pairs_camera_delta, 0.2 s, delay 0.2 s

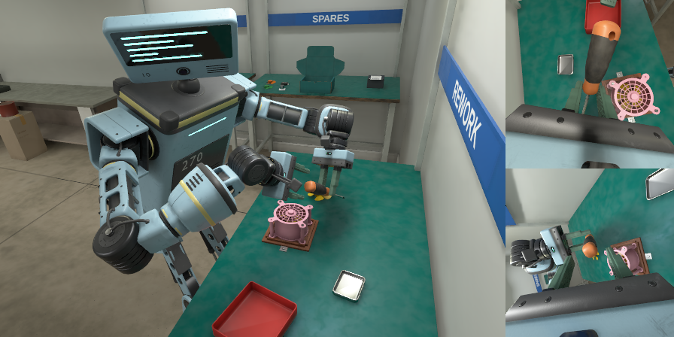R 130 40 873, 68 23 70, -23 97 -9, 60. L 218 65 967, -19 98 -5, -69 -10 71, 27. Base. Camera 751, -6 -87 -49

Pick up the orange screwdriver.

R: position x=-1 y=+1 z=-2 rotation rx=+0.1 ry=+0.1 rz=-0.1 | L: position x=-1 y=+1 z=-2 rotation rx=+0.5 ry=+0.0 rz=-0.1 grip=-26 | base forward=-3 left=+4 turn_left=+1.4
